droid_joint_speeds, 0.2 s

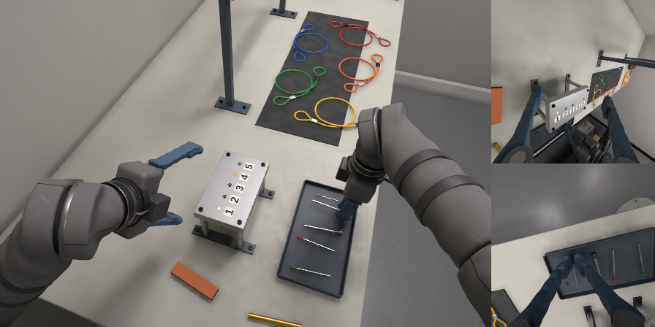R joints 78 4 -97 40 -119 91 98, 675 -66 30, 0 0 -100, -100 -4 0, 6. L joints 14 27 -20 137 148 122 81, 514 223 159, 71 1 -71, 71 1 71, 124. Camera 282 -23 650, 53 27 -80, 45 -89 0

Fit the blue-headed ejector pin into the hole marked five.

[0.05, 0.10, -0.01, 0.21, -0.01, 0.04, 0.09, 0.95, 0.00, 0.00, 0.00, 0.00, 0.00, 0.00, 0.00, 0.00]
